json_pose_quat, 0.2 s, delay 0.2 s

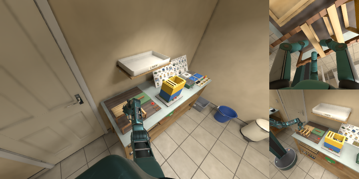R 310 485 975, 5 0 -100, 51 -86 3, 37, tips 0 -27 153, 23 14 153, -24 14 153. Base. Head 55 42. Camera 78 68 1741, 43 61 -67, 82 -57 0
{"arm": {"position": [0.310, 0.485, 0.975], "rotation": [0.008, 0.964, 0.265, 0.022], "gripper": 0.037, "thumb": [0.000, -0.027, 0.153], "index": [0.023, 0.014, 0.153], "middle": [-0.024, 0.014, 0.153]}, "base": [0.000, 0.000, 0.000], "head": [0.959, 0.732]}

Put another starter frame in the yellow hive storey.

{"arm": {"position": [0.309, 0.486, 0.963], "rotation": [0.008, 0.964, 0.263, 0.022], "gripper": 0.038, "middle": [-0.024, 0.014, 0.152]}}
